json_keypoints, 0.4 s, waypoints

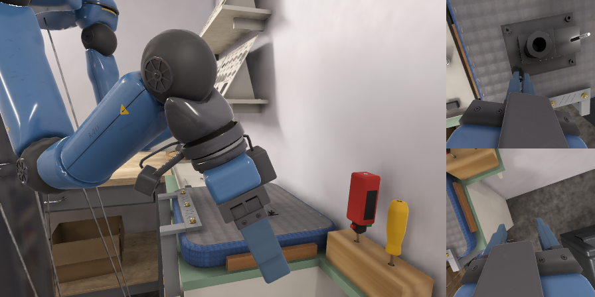R 549 -459 200, 42 5 -91, 10 -99 0, 64. L 496 90 131, 35 -9 -93, -15 -99 4, 9. Base. Camera 491 -733 368, 3 98 -17, 100 -3 1
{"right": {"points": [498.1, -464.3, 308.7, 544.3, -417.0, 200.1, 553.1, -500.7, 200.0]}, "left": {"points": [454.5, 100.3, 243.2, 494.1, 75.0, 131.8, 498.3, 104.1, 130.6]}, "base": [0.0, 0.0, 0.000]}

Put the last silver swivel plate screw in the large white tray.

{"right": {"points": [498.2, -464.1, 308.7, 544.4, -416.9, 200.0, 553.2, -500.7, 200.0]}, "left": {"points": [426.2, 260.1, 213.7, 478.3, 225.8, 110.8, 485.6, 244.5, 110.2]}, "base": [-0.1, 0.0, 0.000]}
